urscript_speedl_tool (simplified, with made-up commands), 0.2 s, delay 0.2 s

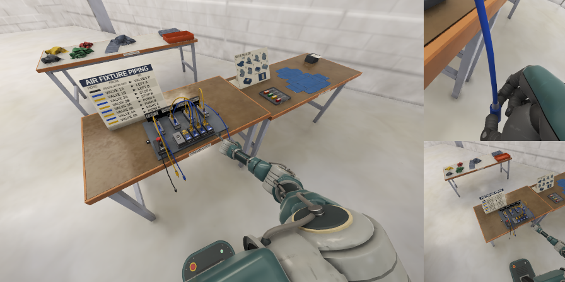R 131 787 558, -13 97 20, 82 -1 57, 1, tips 20 35 106, 18 58 108, 6 44 68, -10 40 61, -20 36 57. Base. Head -23 50. Camera 1563, 0 77 63, 100 0 0

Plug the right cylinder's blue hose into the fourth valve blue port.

speedl(in_tool([0.066, -0.027, -0.199, 0.03, 0.23, -0.02]), a=5)
rq_move(255)
set_thumb([0.000, 0.000, 0.000])
set_index([0.000, 0.000, 0.000])
set_middle([0.000, 0.000, 0.000])
set_ring([0.000, 0.000, 0.000])
set_little([0.000, 0.000, 0.000])
set_base([0.000, 0.000, 0.00])
set_head([0.00, 0.00])
